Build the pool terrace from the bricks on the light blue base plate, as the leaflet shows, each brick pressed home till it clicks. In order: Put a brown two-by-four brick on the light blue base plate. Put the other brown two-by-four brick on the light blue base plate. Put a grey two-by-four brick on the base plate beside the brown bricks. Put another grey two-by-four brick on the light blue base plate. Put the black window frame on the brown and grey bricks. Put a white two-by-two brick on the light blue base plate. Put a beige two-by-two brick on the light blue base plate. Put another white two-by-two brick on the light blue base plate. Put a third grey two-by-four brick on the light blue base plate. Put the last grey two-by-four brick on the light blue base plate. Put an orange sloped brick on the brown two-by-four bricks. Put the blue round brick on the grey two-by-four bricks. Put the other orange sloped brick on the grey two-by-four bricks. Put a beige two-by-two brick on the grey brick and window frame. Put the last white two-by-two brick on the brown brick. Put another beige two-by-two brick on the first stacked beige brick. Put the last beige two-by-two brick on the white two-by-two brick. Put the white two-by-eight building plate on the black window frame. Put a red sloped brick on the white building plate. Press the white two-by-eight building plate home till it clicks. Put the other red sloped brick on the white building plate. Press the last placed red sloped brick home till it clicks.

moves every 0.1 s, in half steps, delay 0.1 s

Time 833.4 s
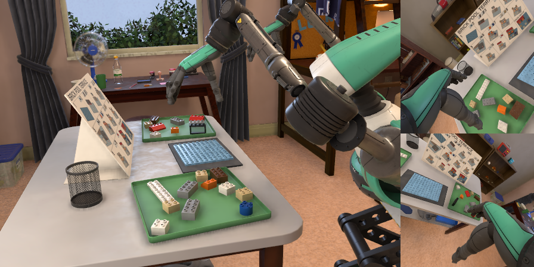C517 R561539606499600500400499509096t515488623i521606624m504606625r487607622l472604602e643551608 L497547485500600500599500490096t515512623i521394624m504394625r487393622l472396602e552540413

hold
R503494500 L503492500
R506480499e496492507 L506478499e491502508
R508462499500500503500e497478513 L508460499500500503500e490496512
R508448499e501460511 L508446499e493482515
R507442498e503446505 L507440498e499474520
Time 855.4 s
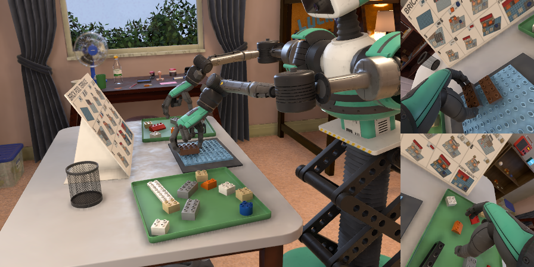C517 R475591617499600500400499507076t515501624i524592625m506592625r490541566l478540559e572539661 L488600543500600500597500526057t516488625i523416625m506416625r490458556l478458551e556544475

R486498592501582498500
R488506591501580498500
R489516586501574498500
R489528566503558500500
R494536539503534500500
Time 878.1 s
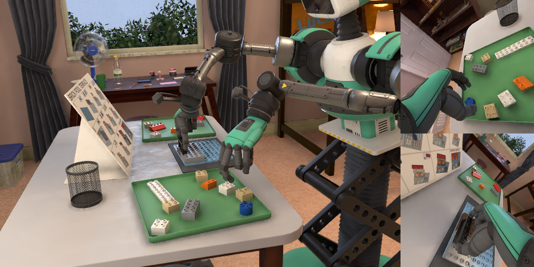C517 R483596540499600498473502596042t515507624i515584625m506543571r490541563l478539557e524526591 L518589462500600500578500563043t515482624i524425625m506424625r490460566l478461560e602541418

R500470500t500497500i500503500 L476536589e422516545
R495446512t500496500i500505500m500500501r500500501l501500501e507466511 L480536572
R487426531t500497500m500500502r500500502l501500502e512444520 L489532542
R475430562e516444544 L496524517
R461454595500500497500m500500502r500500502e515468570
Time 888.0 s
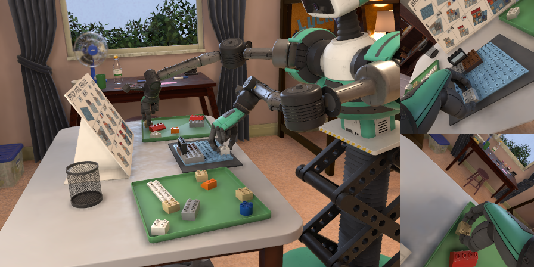C517 R440603636500600501468500595025t515527624i524567625m506568625r490542557l478541551e531535626 L516603547499600503597501525028t516475624i524432625m506432625r490457556l478458551e559552467

R546450432498442499500 L501490498500502500500t500501500i500498500m500498500e498488496
R557470415498426499500e563476578 L501472496t500502500i500497500m500497500
R561490407498418499500 L490458474500504500500t500506500i500494500m500495500r500501501l500501501
R560498402498416499500 L477454440500506500500i500495500m500495500r500500503l500500503
R560502402498418499500 L462464404498510499500m500496500r500502506l500501504
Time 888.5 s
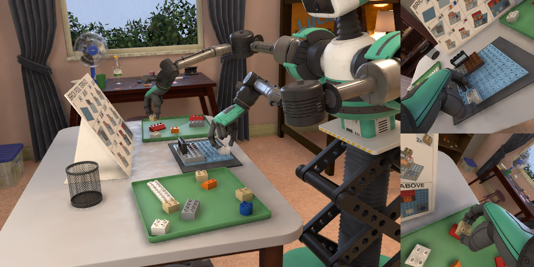C517 R451593619500600501427499568025t515527624i524567625m506568625r490542556l478542551e544528643 L516598545499600502597500523035t516478624i524428625m506428625r490457556l478458551e559549465

R561502400498418499500 L456480384498514499500r500501503l501503504
R562502403498416499500 L454494374498514499500r500502506l501502505
R562502403498416499500 L454500374500514500500e558490408
R560502405498416499500 L454502374500514500500r500501505e559488419
R560500405498416499500 L454502374500514500500r500500502l501500502e558490429
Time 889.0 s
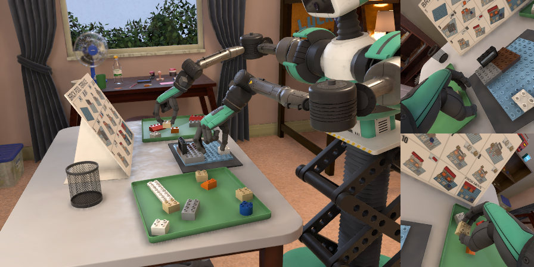C517 R467593595499600501400499504025t515527624i525567625m506568625r490542556l478542551e554532652 L505594517500600502599500512043t516482624i524424625m506424625r490459564l478461558e570546443

R559500403497416497500e500498500 L454502374500514500500
R560500402497418497500e491488495 L454502374500514500500
R559500403498418499500t506537483r500501500 L454502374498514499500
R560500405498416499500 L454502374498514499500
R560502405498416499500 L452500375499516502500
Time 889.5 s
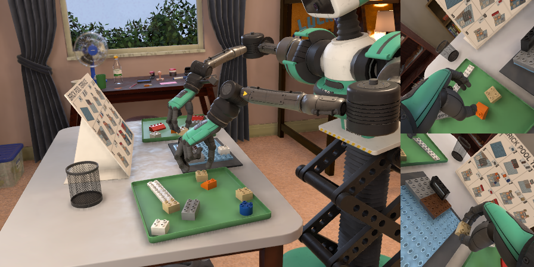C517 R482593571499600501422500437025t515527624i525567625m506568625r490542556l478542551e554531652 L494594486501600501600499500043t516482624i524424625m506424625r490460566l479461560e583544428

R559500403498416499500 L452502375499516502500
R560500402498416499500 L454502374499514502500t499501500
R559500403497416497500 L452500373497514500500e497498503
R557508405497420497500 L454502377497514500500e485500511
R555518408498422499500 L456502384499514502500e474504520
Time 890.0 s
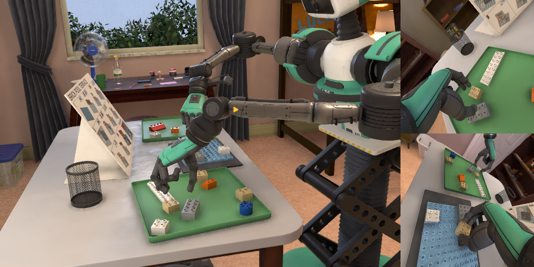C517 R498593548499600500483500401025t517527624i525568625m506567625r490543556l478542551e543529642 L482595454501600501599499487043t515482624i524424625m506424625r490460566l479461560e587545426

R546530429498438499500 L467512405499512502500
R527536458498464499500 L480522439
R510532485498486499500 L492522472497504500500
R503518497 L498510493
R502504501500500500500
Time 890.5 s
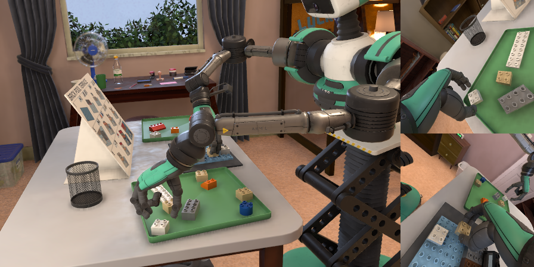C517 R507600533500600500526500404025t517527624i525568625m506567625r490543556l478542551e533532629 L474598435500600500598500479044t515483624i524424625m506424625r490460566l479461560e581547430

L500500500
hold
hold
hold
hold
L502498501
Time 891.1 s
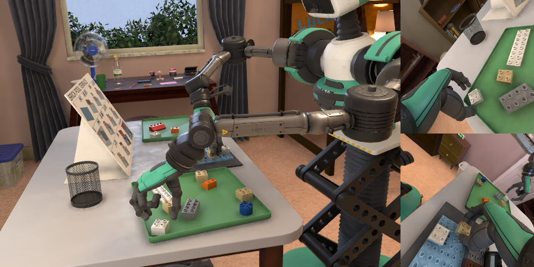C517 R507601533500600500526500404025t517527624i525568625m506567625r490543556l478542551e533532629 L474598434500600500598500479044t515483624i524424625m506424625r490460566l479461560e581547431

Rt503537483i496478492
hold
L500498500
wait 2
R500500500498500499500 L497502503
R499500502498498499500 L496508505502502501500
R500500503497496497500 L496512505
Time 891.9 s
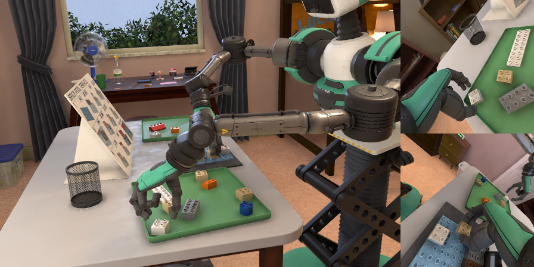C517 R507601533500600499526499404025t516527624i523568625m506567625r490543556l478542551e533533629 L474598434500600500598500479044t515483624i524424625m506424625r490460566l479461560e581547431

R500500503 L499514502
R500500503497498497500 L500516500
L503518500t500497500i500503500m500502500
L503516500t500495500i500505500m500505500
R500500500 L500510500i500505500
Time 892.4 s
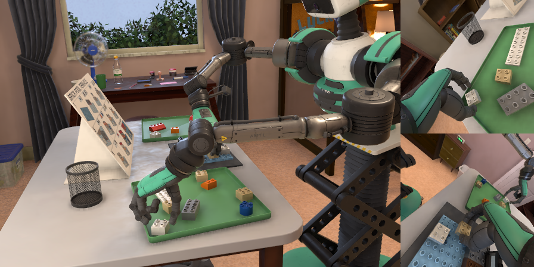C517 R507601534502600497528497404025t516527624i523568625m506567625r490543556l478542551e533534630 L473602435500600500598500478043t515483624i524424625m506424625r490460566l479461560e580549431

R500504500 Lt500496500i500505500m500505500
R502506501 L500500500t500496500i500505500m500505500
R500508500 Li500505500
R500508500e498496496 Lt500496500i500505500m500505500
R500512500 Lt501500500i500501500m501500500
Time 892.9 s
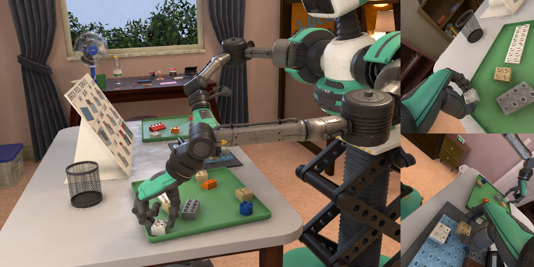C517 R507602534502600497528497404025t516527624i523568625m506567625r490543556l478542551e533534630 L473604435500600500598500478030t515477624i524432626m506432625r490460566l479461560e580549432

R502520501 Lt501485497i499507498m500506498r500500499l500500499
R502526501 Lt503470490i498514495m499512495r500500497l500500497
R500532503t504538483i498480493 Lt504460483i497520493m499518492
R500534503 Lr500500497l501500497
R500536503501498498500 Lt505462484i498521493m499519492r500500497l501499497
